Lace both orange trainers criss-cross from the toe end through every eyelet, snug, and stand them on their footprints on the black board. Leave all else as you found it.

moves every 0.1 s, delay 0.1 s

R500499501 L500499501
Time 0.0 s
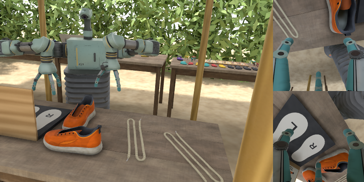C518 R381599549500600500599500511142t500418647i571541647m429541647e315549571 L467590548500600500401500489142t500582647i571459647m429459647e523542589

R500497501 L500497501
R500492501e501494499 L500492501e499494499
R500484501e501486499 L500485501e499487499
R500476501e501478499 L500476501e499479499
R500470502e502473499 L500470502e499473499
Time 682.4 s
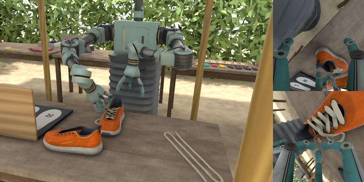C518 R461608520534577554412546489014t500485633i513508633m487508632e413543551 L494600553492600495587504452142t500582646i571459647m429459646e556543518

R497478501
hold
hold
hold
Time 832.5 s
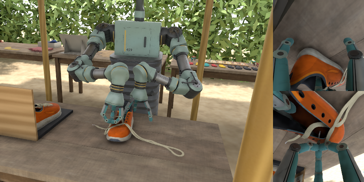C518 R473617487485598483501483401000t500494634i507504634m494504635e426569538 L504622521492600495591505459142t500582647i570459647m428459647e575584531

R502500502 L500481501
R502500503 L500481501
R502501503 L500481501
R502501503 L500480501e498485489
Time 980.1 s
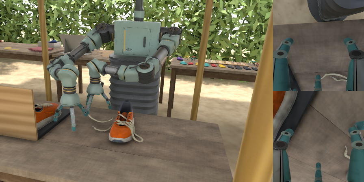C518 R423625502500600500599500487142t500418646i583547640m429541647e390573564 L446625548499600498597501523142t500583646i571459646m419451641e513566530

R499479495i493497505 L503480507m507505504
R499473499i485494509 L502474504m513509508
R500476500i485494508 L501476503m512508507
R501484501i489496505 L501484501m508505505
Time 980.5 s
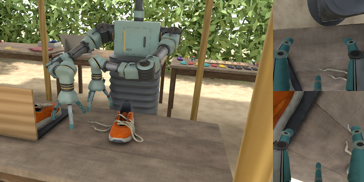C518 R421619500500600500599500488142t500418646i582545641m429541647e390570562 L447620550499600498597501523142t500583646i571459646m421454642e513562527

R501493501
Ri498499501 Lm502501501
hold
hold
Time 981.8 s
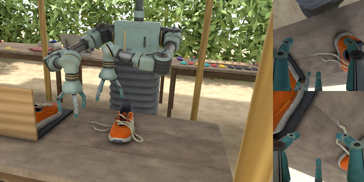C518 R427608499500600500600500492106t500436647i551530647m448530647e389562557 L465600535495600497600505499142t500582646i571459646m429459647e531550515

R508502502500495500500t500507500i490494500m510494500 L559491458497524502500e570512496
R508502502500495500500t500508500i490494498m510494499 L560495457497523502500e568517503
R508502501500495500500t500509500i490494494m510494495 L560501458496523502500
R509502501500495500500t500509500i490494490m510494491 L560506457495523502500
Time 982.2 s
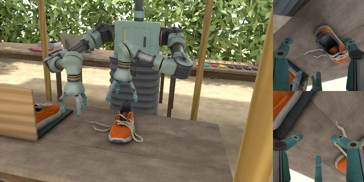C518 R430609500500600500600500498081t500445647i539522645m460523646e390563556 L484597519491599496595508471142t500582646i571459646m429459647e555553512

R509502501500495501500t500509500i489494489m511494488 L559512458495524502500
R508502501500495501500t500511495i490494492m510494491e509507496 L555516460495523502500e550532525
R508502501500495500500t500512491i491495496m509495495 L538521473497516501500e531533523
R508502501500495500500t500512488i492496498m509495498 L519526487
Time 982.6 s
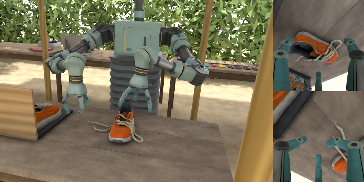C518 R432611499500600500600500504052t500458644i526515634m474515634e392565555 L503601505486599494584508446142t500582646i571459646m429459647e576562518

R507502501500495500500t500512490i489494499m511494499 L503529497499503500500
R507502501500495500500t500509495i495497500m509495500 L496528501
R507502501500495500500t500507498i496497500m505497500 L496522501
R508502501500495500500t500505500i497498500m503498500 L498516501
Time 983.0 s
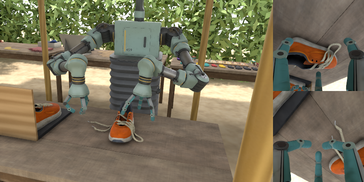C518 R435612499500600500599500510027t500472633i516510633m485509633e394567555 L505611503486599494581508442142t500582646i571459646m429459647e579572524

R508502501500495500500t500504500i497498500 L500511501
R508502501500495500500t500507500 L501509502
R508502502500495500500t500506500 L501509502
R508502502499495500500t500506500 L501508502
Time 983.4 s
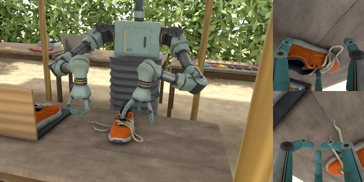C518 R437613499500600501599500516018t500480633i514508633m487508633e395568554 L505616503486599494581508442142t500582646i571459646m429459647e578576526

R508502502499495500500t500501499i498499499m501499499 L501504506
R508502501500495500500t500502498i496498497m504498497 L501499510
R508502501500496500500t500501499i499499499m502499499 L501495514
R508502501500495500500t500503499i497498498m503498498 L501494515e502500501
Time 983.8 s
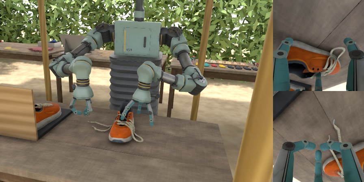C518 R440614499500600500598500522012t500483632i511506631m489506631e397569554 L505617505486599494581508442142t500582646i571459646m429459647e578577527

R508502501500495500500t500504499i496498498m504498498 L502494516e502500501
R508502501500495500500t500501501i502502501m498501501 L501494516e502500501
R508502501500495500500 L501494516
R508502501500495500500i504502502 L501494514
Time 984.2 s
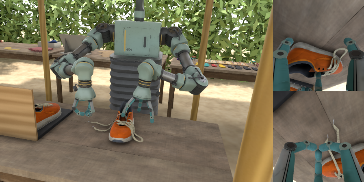C518 R442615499500600500596500527009t500486632i510506631m490506631e399570553 L506616509486599493581508442142t500582646i571459646m429459647e580577528

R508502501500495500500m498501501 L502496506
R507502501500495500500i501500501 L503500497
R507502502500495500500 L502508494
R507502501499495500500 L501515496
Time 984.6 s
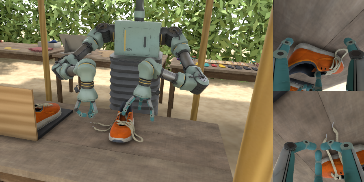C518 R445617499500600500594500533013t500485632i513507632m487507632e401571552 L506615511486599493581508442142t500582646i571459646m429459647e581576527

R508502501499495500500 L500521500
R508502501500496500500 L500521501
R508502502500495500500 L501518501e496517512
R508503502500495500500 L501512501
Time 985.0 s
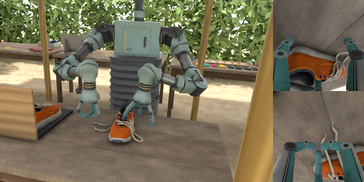C518 R447618499500600500592500538014t500485632i513507633m487507632e403573552 L506622510486599494581508442142t500582646i571459646m429458646e580581530

R508503501500495500500 L500507501
R507503501500495500500e510507499 Lm500502500
R507502501500495500500 L500502501m501502501
R507502501500495500500 L500502500m501502501
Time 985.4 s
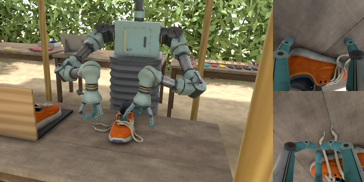C518 R450619499500600500590500544014t500485632i513507633m487507632e405574551 L506624510485599493581508442142t500582646i571459646m428458646e580584533

R508502501500495500500 L501502500
R508502501500496500500 L501503501m502503501
R508502501500495500500 L501503501m502503502
R507502501500496500500 L501503501
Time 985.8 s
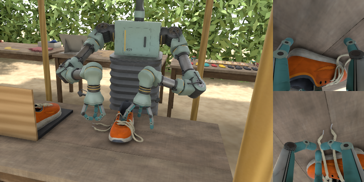C518 R452620499500600500587500548014t500485632i513507633m487507632e407576551 L506625510485599493581508442142t500582646i571459646m428458646e580584533

R505501501500497500500 Lm502503502
Lm503504502
hold
hold
R503500500499498500500 L502503501m504504502
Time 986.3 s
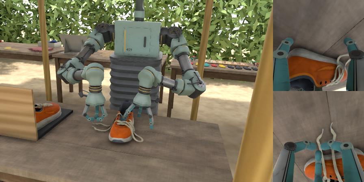C518 R454621499500600500586500551014t500485632i513507633m487507632e408576551 L506625510484599493581509442142t500582646i571459646m428458646e580585534

R505501501499497500500
R505501501500497500500 L502503501m504504503
hold
Lm505504503
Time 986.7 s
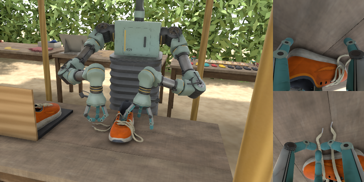C518 R455622499500600500584500554014t500485632i513507633m487507632e409577551 L506625510484598493581509442142t500582646i571459646m427458646e580585534

hold
hold
R501517501500499500500 Lm506505503
R501533502
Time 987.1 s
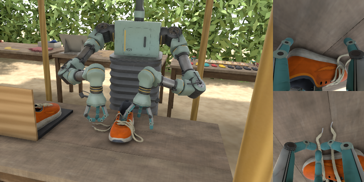C518 R455622499500600500584500554014t500485632i513507633m487507632e409577551 L506625510484598493581509442142t500582646i571459646m428459646e580585534

R501536502e515527515
R500524501
R500512501
R501508501 Lm506504503
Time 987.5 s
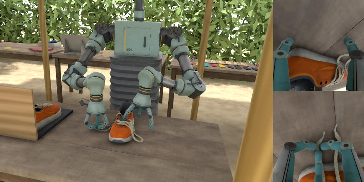C518 R455632500500600501584500555014t500485632i513507633m487507632e413584555 L506625510484598493581509442142t500582646i571459646m428459646e580585534

hold
hold
R500499501
Lm507505503
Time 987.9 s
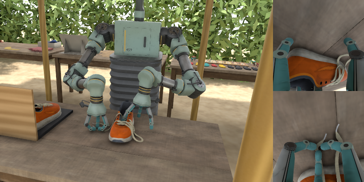C518 R455634500500600500584500555014t500485632i513507633m487507632e414586555 L506625510484598493581509442142t500582646i571459646m428459646e580585534

Rm499501501
Rt500504500i496498500m503499501
Rt500505500m504498501
Ri495498500
Rt500504500i495497500m504498500
Rt500504500i496497500m504498500
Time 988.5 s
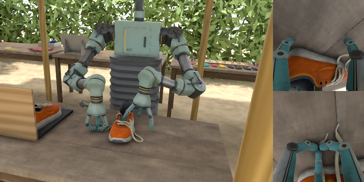C518 R455634500500600500584500555006t500490632i509506633m490506633e414586555 L506625510484598493581509442142t500582646i571459646m429459646e580585534

R500500501t500504500i495497500m504497500 Lm507505504
Rt500505500i495497500m504497500
Rt500505500i495497499m505497500
R500500501t500501499i497498498m502499499
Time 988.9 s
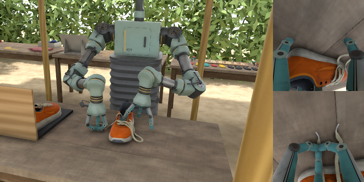C518 R455634500500600500584500555000t500493633i506503634m493504634e414585555 L506625510484598493581509442142t500582646i571459646m428459646e580585534

Rt500504497i494496495m506496496
R500500501t500506496i491495493m508495494 Lm508505503
hold
hold
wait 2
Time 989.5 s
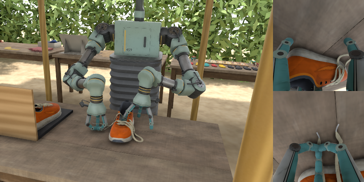C518 R455634499500600500584500555000t500494633i504504634m493505634e414585555 L506625510484598493581509442142t500582646i571459646m429459647e580585534

R501487500500505500500
R501474498500510500500
R503458492499515500500t500506496
R505448487500516500500
R506441481500517500500
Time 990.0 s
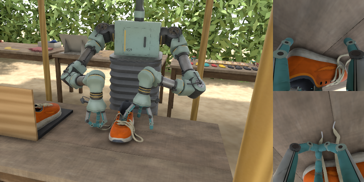C518 R455627499500600500588500547000t500494634i504504634m493505634e412581552 L506625510484598493581509442142t500582646i571459646m429459647e580585534

R507438478500517500500e502451466 Lm507504503
R507436477500517501500e505449468
R507436477500517500500
R501436479500517500500 Lm506505503
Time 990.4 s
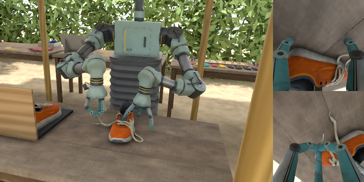C518 R457608491500600500596500528000t500494634i504504634m493505634e411565542 L506625510484598493581509442142t500582646i571459646m429459647e580585534

R494438482500517500500
R483439486500516500500
R474440490500516500500
R467441493500517500500e483453500
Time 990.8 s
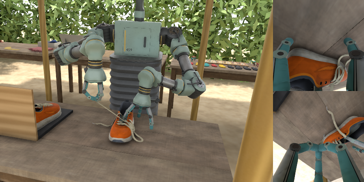C518 R456587485499600500600501509000t500494634i504504634m493505634e410546535 L506625510484598493581509442142t500582646i571459646m429459647e580585534

R464441494500517500500
R464442494500517500500
R465441493500516500500e487446507
R465442494500517500500
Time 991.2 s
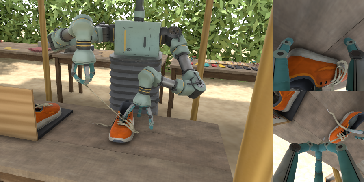C518 R444567482500600500599500489000t500494634i504504634m493505634e403529536 L506625510484599493581508442142t500582646i571459646m429459647e580585534

R465441494500517500500
R464441494500517500500
R467444494500515500500e503452508
R477460496500511500500
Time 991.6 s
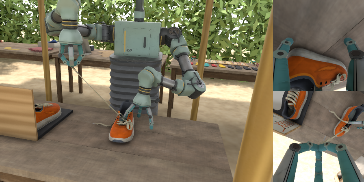C518 R431548480500600500595500470000t500494634i504504634m493505634e400511539 L506625510484598493581509442142t500582646i571459646m429459647e580585533

hold
R498494501500502501500
R501499501
hold
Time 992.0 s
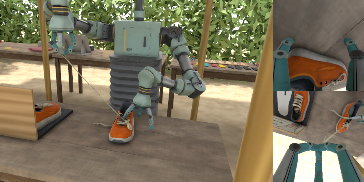C518 R425538479500600500592500461000t500494634i504504634m493505634e400502541 L506625510484599493581508442142t500582646i571459646m429459647e580585534

hold
R501498501t500508494i490493491m510494492
R499497501i489492490m511493491
R498495500
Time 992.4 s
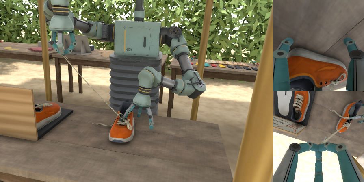C518 R425538479499600500592501461000t500494634i504504634m493505634e401502541 L506625510484598493581509442142t500582646i571459646m429459647e580585534

R498495500
R498494500
R498495501
R498494501
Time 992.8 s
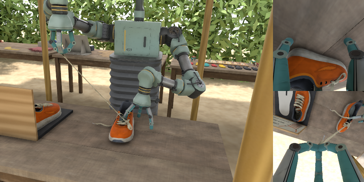C518 R424537479500600500592500461000t500494633i504504634m493504634e401501541 L506625510484599493581509442142t500582646i571459646m429459647e580585534

R497494501
R501499501 L501499501500500500500m507504503
R502500502
L501499501
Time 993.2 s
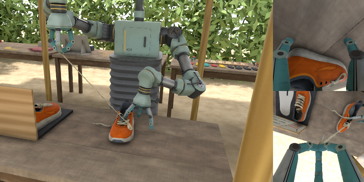C518 R424536479500600500592500461000t500494633i504504634m493505634e401501541 L506625510484598493581509442142t500582646i571459646m429459647e580585534

Lm506504503
Lm506503503
Lm505503503
hold
R501508502500504500500 L502497501
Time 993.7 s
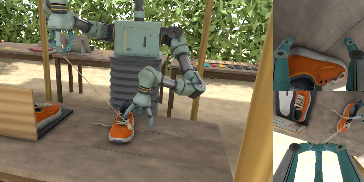C518 R424536479499600500592501461000t500494633i504504634m493504634e401501541 L505625510484598492581509442142t500582646i571459646m430460648e580585534

R501528504500511499500 L502491501
R501547507500519499500 L502484501
R501559508500523498500 L501479501m503502501
R501562509501524498500 L501473501
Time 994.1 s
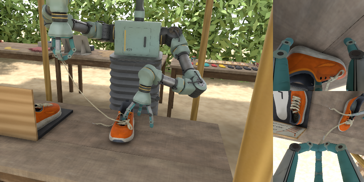C518 R424547480500600500586500448000t500494633i504504634m493504634e398505542 L506621510484598493581509442142t500582646i571459646m431460649e580583532

R501562509501525498500 L501466502m502501500
R503561509501525498500 L501458501m501500499e500469478
R507558509501525498500 L501454501m498498498e499465477
R513556510501524498500 L499459510501497499500m496498498
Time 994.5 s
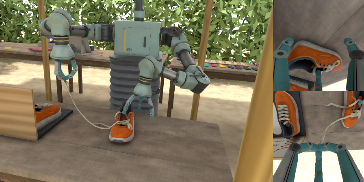C518 R425568482503600501567499426000t500494633i504504634m493504634e392517544 L506610510484598493581509442142t500582646i571459646m433462648e581575526

R521552510501524499500e503533497 L497472530502492497500m496498499
R530549512501524499500 L495484549504486495500
R538544513501525499500 L494492561504483494500
R543540514501525498500 L496495554504484494500e478476484
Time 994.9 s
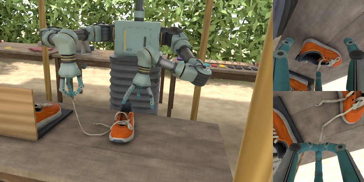C518 R432586485504600501544499410000t500494633i504504634m493504634e391528544 L505601520489599493587507450142t500582646i571459646m429459647e580563519

R547537514501525498500 L498497536
R550533514502524498500 L500498516
R554529514502524499500
R556523515502524499500
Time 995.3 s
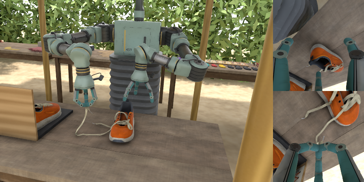C518 R448599489507600502516500401000t500494633i504504634m493504634e396535541 L504601532494600495592504461142t500582646i571459646m429459647e574556515

R558519516502525499500
R550514515502521499500
R532508510501514499500
hold
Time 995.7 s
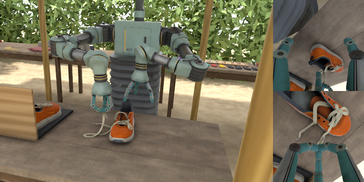C518 R466606493508600502489503401000t500494633i504504634m493504634e405537536 L505601531494600495592504461142t500582646i571459646m429459647e574556515

hold
hold
hold
hold
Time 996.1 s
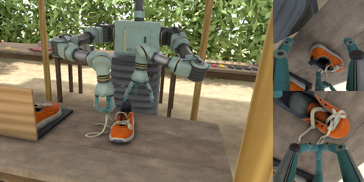C518 R468607494509600502486503401000t500494633i504504634m493504634e407538535 L504601531494600495592504461142t500582646i571459646m429459647e574556515

hold
hold
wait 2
R502497502501494500500
R504495503502487500500
